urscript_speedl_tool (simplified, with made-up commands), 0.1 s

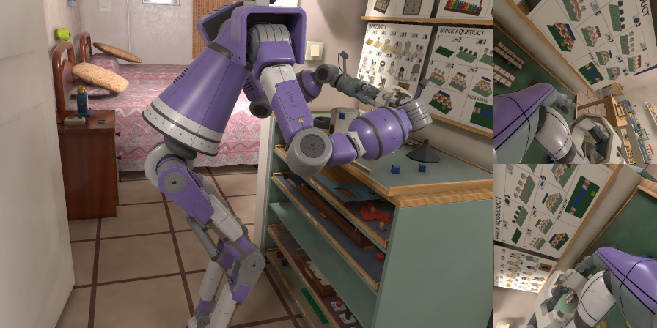R 470 224 1183, -27 -7 96, 87 42 27, 92, tips 15 -5 124, 23 102 125, 6 101 126, -10 42 56. L 442 218 1271, 25 7 -97, -88 -40 -25, 96, tips 14 8 124, 23 -104 125, 6 -104 125, -10 -43 56. Base. Camera 1235, 2 35 94, 100 -5 0

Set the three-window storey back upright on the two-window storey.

right: speedl(in_tool([0.000, 0.000, 0.000, 0.00, 0.00, 0.00]), a=5)
right: rq_move(51)
right: set_thumb([0.000, 0.000, 0.000])
right: set_index([0.000, 0.000, 0.000])
right: set_middle([0.000, 0.000, 0.000])
right: set_ring([0.000, 0.000, 0.000])
left: speedl(in_tool([0.000, 0.053, -0.212, -0.05, -0.75, 0.45]), a=5)
left: rq_move(1)
left: set_thumb([0.000, 0.000, 0.000])
left: set_index([0.000, 0.000, 0.000])
left: set_middle([0.000, 0.000, 0.000])
left: set_ring([0.000, 0.000, 0.000])
set_base([0.000, 0.000, 0.00])
